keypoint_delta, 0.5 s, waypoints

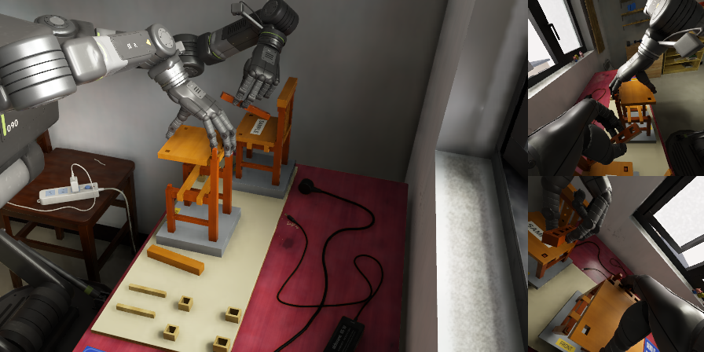R -101 605 993, -4 99 -11, 98 2 -21, 96, tips 17 -25 117, 20 112 120, 4 110 123, -13 110 120, -35 89 109. L -27 574 1136, -43 89 -15, -12 11 99, 13, tips 14 -26 125, 24 -53 124, 5 -53 124, -10 -42 57, -20 -35 60. Base. Camera 841, 3 57 82, 100 -5 0

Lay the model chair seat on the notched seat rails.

R500512493499500510499504511t493510504i501492503m500492501r501493501l500495501 L501500500501499487498501512t502483496i498508497m501509496r500500500l501500500 B500500500
